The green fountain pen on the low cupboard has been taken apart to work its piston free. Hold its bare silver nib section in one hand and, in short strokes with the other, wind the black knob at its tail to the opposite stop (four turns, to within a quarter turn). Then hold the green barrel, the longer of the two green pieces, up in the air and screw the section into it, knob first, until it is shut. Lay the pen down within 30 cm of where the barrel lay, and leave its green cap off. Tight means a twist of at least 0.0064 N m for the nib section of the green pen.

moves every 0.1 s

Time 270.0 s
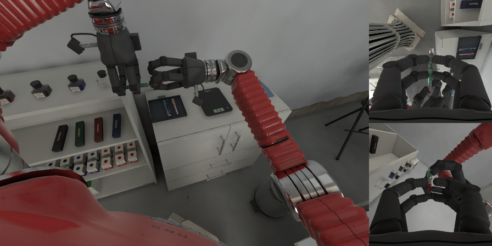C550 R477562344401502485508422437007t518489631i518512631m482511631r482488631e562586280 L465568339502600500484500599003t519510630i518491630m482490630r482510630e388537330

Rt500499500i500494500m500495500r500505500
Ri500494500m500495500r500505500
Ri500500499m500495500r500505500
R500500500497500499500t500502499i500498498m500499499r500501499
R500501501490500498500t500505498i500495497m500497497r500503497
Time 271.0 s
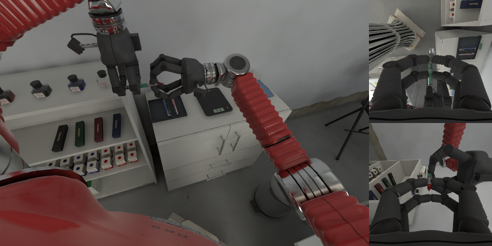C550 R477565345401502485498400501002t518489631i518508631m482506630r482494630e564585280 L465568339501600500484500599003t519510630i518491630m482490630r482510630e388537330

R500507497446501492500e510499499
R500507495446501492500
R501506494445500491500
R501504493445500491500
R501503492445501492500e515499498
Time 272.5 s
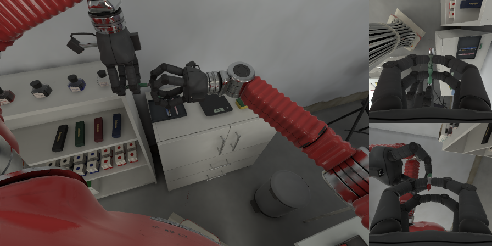C550 R478566336401501486499599514002t518489631i518508631m482506630r482494630e586575280 L465568339502600500484500599003t519510630i518491630m482490630r482510630e388537330

R500491499457501493500
R499494500470501495500
R499496500483500498500e499500500
R500497500492500499500e497504499
R500498499498500500500
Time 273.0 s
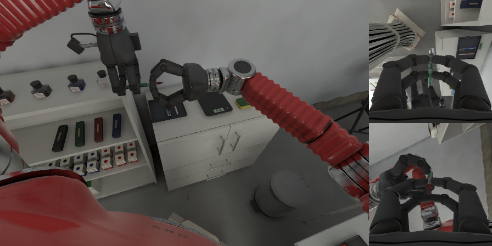C550 R478564337401502486507594466002t518489631i518508631m482506630r482494630e587571281 L465568339502600500484500599003t519510630i518491630m482490630r482510630e388538330

hold
hold
Rt500503498i500495497m500497498r500503498
R499499499t500499500i500499500m500499500r500501500
Ri500501500m500501500r500499500e498504499
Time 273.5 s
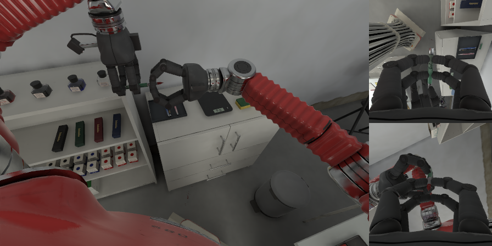C550 R478564337401502486506594466004t518488631i518508631m482506630r482493630e587572281 L465568339502600500484500599003t519510630i518491630m482490630r482510630e388537330

Rt500499500
Rt500499500i500501500m500501500r500499500
Rt500499500i500501500m500501500r500499500
Rt500495500i500505500m500505500r500495500
Rt500496500i500507499m500507500r500493500
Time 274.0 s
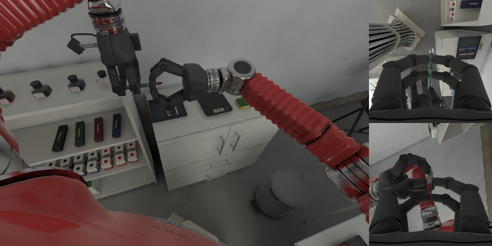C550 R478564336401501486506594466011t518485631i518512631m482510630r482490630e587572281 L465568339502600500484500599003t519510630i518491630m482490630r482510630e388537330

Rt500499499i500505499
hold
Rt500501500
Ri500499500
hold
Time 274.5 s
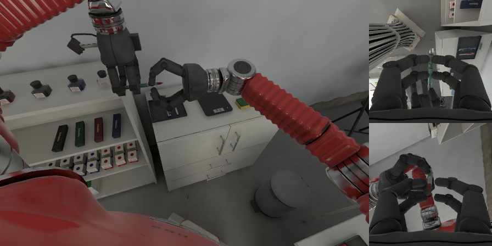C550 R478564336401501486506594466014t518485631i518515631m482514630r482485630e587572281 L465568339501600500484500599003t519510630i518491630m482490630r482510630e388537330

hold
R500499499504500500500
R499500499511499502500e494509498
R499502499523499504500
R499505498536499505500
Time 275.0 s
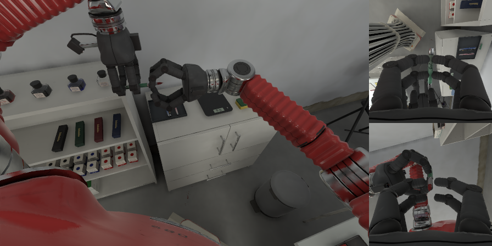C550 R478565336401501485503599489014t518485631i518515631m482515630r482485630e585575280 L465568339501600500484500599003t519510630i518491630m482490630r482510630e388537330

R500506499547500507500
R500507500552499508500
R499507503554499508500
R498506504554499508500e485512497
R499505506554499509500e486509498
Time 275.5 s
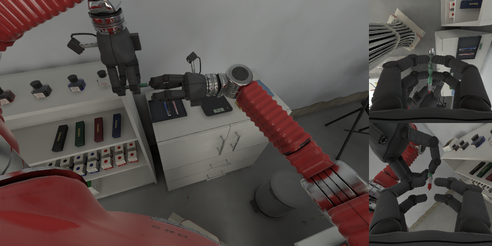C550 R478569338401502485490566574014t518485631i518515631m482515630r482485630e578584278 L465568339502600500484500599003t519510630i518491630m482490630r482510630e388538330

R499503506555499509500
R498502507553499508500e488504501
R497500507551499508500e489501502
R499498507550499507500e489500502
R499497507551500508500e487502501
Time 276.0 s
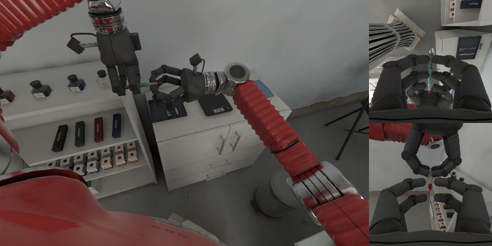C550 R477570341401502485485488598014t518485631i518515631m482515630r482485630e571586278 L465568339502600500484500599003t519510630i518491630m482490630r482510630e388537330

R498496506554500508500e487501502
R498494506554499508500e487500503
R499492505555499508500e488499503
R499492504554499508500e490499502
R499491503555499509500e491499502
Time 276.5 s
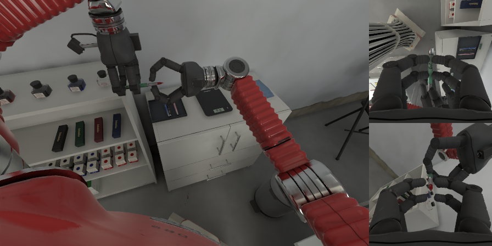C550 R477567345401502485493406534014t518485631i518515631m482515630r482485630e565586279 L465568339502600500484500599003t519510630i518491630m482490630r482510630e388537330

R499490501555499509500
R499490499553500508500
R499490497552500508500
R500492496546499507500
R500494497534499505500
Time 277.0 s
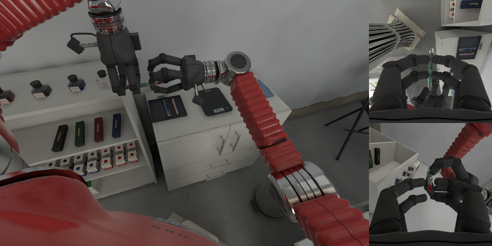C550 R476563344401501485507415448014t518485631i518515631m482515630r482485630e561587279 L465568339502600500484500599003t519510630i518491630m482490630r482510630e388537330

R500496498522500503500
hold
hold
Rt500501500i500499500
R500499500500499500500t500505500i500496500m500496500r500504500
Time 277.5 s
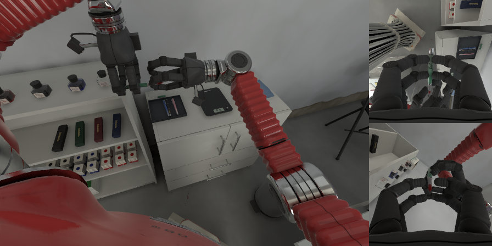C550 R477562344401501486508423437013t518485631i518514631m482514630r482485630e560587279 L465568339502600500484500599003t519510630i518491630m482490630r482510630e388537330

Rt500505500i500495500m500495500r500505500
Rt500505500i500495500m500495500r500505500
Rt500504500i500495500m500495500r500505500
Rt500499500i500500499m500495500r500505500
Ri500500499m500495500r500505500
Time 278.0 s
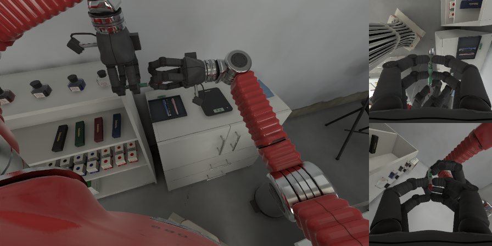C550 R477562344401501485509423437005t518489631i518511631m482507631r482493631e560587279 L465568339502600500484500599003t519510630i518491630m482490630r482510630e388537330

R499499499499500500500t500502498i500497498m500499499r500501499
R499500499493500499500t500505498i500493497m500497497r500504497
R499501500484501497500t500505497i500492496m500495496r500505496
R500503501470501495500e506497501
R500504502458501494500i500493497
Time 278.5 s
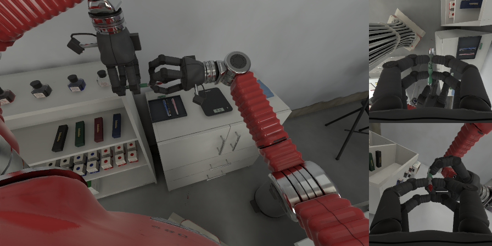C550 R477564345401502485504407464003t518490630i518509630m482506629r482494629e561587280 L465568339502600500484500599003t519510630i518491630m482490630r482510630e388538330

R500506502451501492500t500504498
R500508500447500492500
R500507498446501492500
R500507496445501491500e511501499
R500506494445501491500e513500498
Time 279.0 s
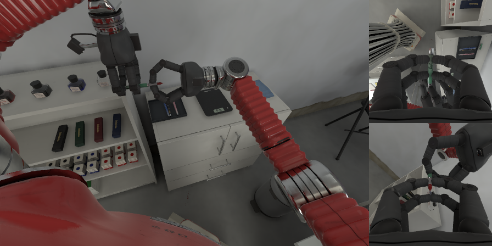C550 R477568344401502485490418556002t518490630i518509631m482506629r482494629e565586279 L465568339502600500484500599003t519510630i518491630m482490630r482510630e388537330

R501505494445501492500e513501498
R501504493446501492500
R501503491446501492500
R501500490444501491500
R501499490444501492500
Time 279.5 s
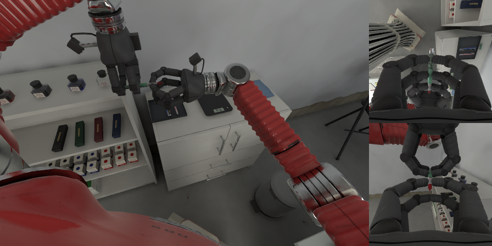C550 R477570341401502486486504599002t518490631i518509631m482506629r482494629e571586278 L465567339502600500484500599003t519510630i518491630m482490630r482510630e388537330

R501497491446500492500e517494499
R501496491446500492500e518491501
R501494492445501491500e518489502
R500493493445501491500e516488502
R500491494445501492500e515486503
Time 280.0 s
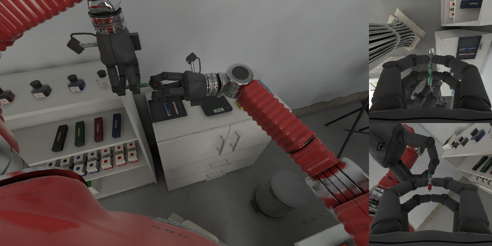C550 R478568337401502486494586551003t518490631i518509631m482506629r482494629e580582278 L465568339501600500484500599003t519510630i518491630m482490630r482510630e388537330

R500491495445501492500e514484504
R500491497447501492500e512483505
R500491499451501492500
R499493500464500495500
R499495500477500497500e499499501 Lt500497498m500509494
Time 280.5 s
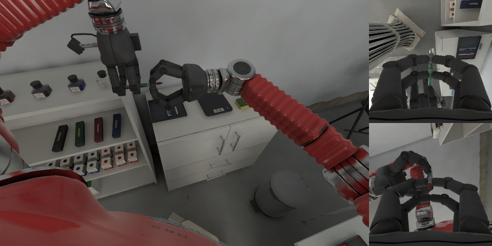C550 R478564336401501485505596472002t518490631i518509631m482506629r482494629e586574281 L465568339502600500484500599003t519510630i518491629m482490630r482510630e388537330

R499497500489500498500e497504499
R500498499496500499500
hold
hold
R499498500496500499500
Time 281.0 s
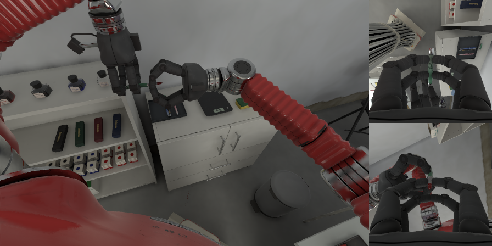C550 R478564336401502485507594466002t518490631i518509631m482506629r482494629e585575280 L465568339502600500484500599003t519510630i518491629m482490630r482510630e388537330

R499497500490500498500
R499496500481501497500
R499495501474501496500
R499495502470500495500
R499495503470500496500t500503498m500497498r500503498
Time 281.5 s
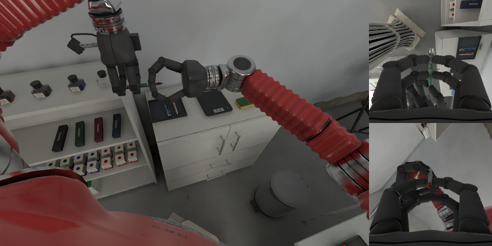C550 R477562337401502485512572431002t518490630i518509631m482506629r482494629e586571282 L465568339501600500484500599003t519510630i518491629m482491629r482510630e388537330

R499496502477501497500t500504498i500493496m500496498r500504498
R500498501485501498500i500494496m500497498r500503498
R500498500492500498500t500502499i500496497m500499499r500501499
Ri500496498
hold
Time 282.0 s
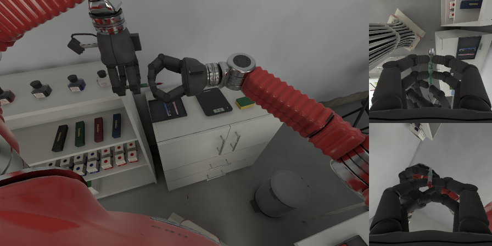C550 R477562338401502485513556418002t518490630i518509630m482507629r482493629e587568283 L465568339501600500484500599003t519510629i518491629m482491629r482510630e388538330

hold
Rt500501500i500497499m500499500r500501500
Ri500499500
Rt500499500i500501500m500501500r500499500
hold
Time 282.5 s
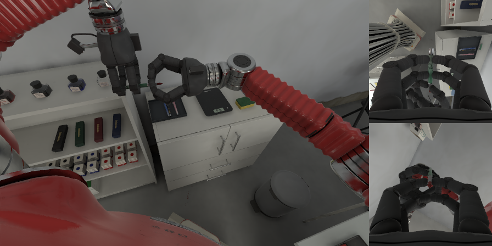C550 R477562338401502485513556419004t518489631i518510631m482507630r482493630e587568283 L465568339501600500484500599003t519510629i518491629m482491629r482510630e388538330

Rt500499500m500501500r500499500
Rt500499500i500501500m500501500r500499500
Rt500497500i500503500m500503500r500497500
Rt500493499i500508499m500508500r500492500
Ri500506500
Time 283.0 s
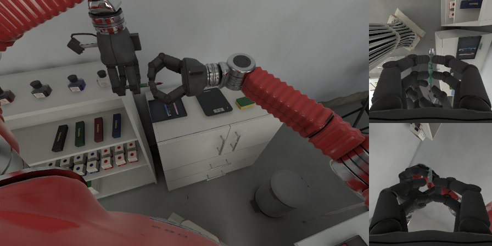C550 R477562338401502485513556419015t518484630i518515630m482512630r482487630e587568283 L465568339501600500484500599003t519510629i518491629m482491629r482510630e388537330

Rt500498500m500506501r500494501
hold
hold
hold
hold
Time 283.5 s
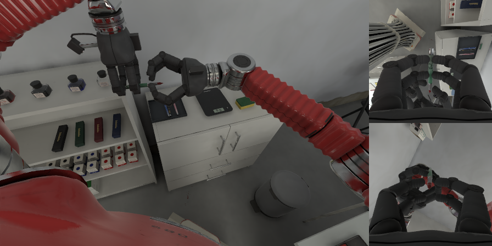C550 R477562338401502485513556419017t518483631i518517631m482516631r482483631e587568283 L465568339502600500484500599003t519510629i518491629m482491629r482510630e388537330

hold
hold
R500499499
R502499500
R505499500 L499499499
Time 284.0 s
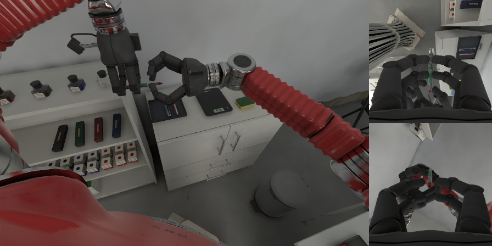C550 R478562338401502485513556419017t518483631i518517631m482517631r482483631e587568283 L465568339502600500484500599003t519510629i518491629m482491629r482510630e388537330

R511499501 L493499498
R516498501 L488500499500499500500
R522498503 L486507505500495500500
R525498502e514497495 L489517513500490500500i500506497m500508495r500490494
R529500501e517498492 L496528524500484500500
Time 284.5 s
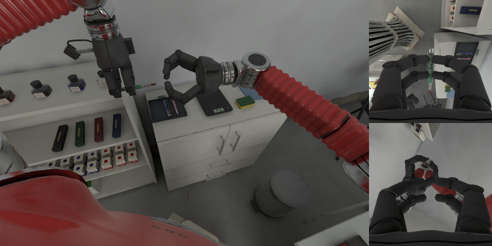C550 R489562340401502486513556419017t518483631i518517631m482517631r482483631e592567281 L460573343502600500474500597003t519510629i518491629m482490629r482510630e383537325

R530502496e519501489 L503536533500479500500
R530503491e521503486 L507540537500477500500
R527504488e521504485 L508541537500477500500
R521503489e517504487 L507541537501476500500
R513502492e510503492 L507540536501477500500
